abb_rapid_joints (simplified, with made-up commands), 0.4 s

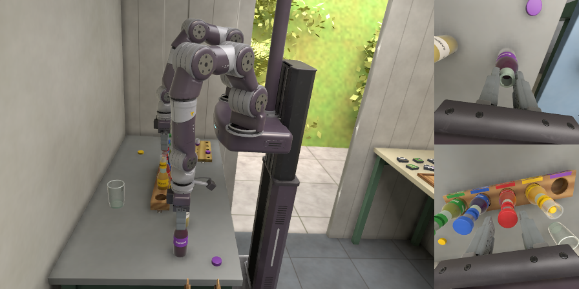R joints -23 15 53 94 -1 18 24, 352 -62 197, 0 -1 -100, 0 100 -1, 44. L joints 43 34 43 105 1 -2 -44, 260 376 126, -1 0 -100, 0 100 0, 25. Torso joints 830. Base. Camera 245 1191 744, -9 -92 -39, -99 6 8
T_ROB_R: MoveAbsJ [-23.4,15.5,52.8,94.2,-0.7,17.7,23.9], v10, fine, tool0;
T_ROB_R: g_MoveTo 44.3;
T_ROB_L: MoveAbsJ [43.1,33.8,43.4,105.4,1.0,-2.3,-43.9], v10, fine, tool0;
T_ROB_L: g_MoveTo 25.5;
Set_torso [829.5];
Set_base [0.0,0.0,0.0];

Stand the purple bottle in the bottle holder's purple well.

T_ROB_R: MoveAbsJ [-14.1,7.9,52.8,101.6,-0.7,18.0,14.6], v150, fine, tool0;
T_ROB_L: MoveAbsJ [37.0,18.7,38.7,117.7,-0.5,5.1,-36.3], v300, fine, tool0;
T_ROB_L: g_MoveTo 0.0;
Set_base [0.1,-0.1,0.0];
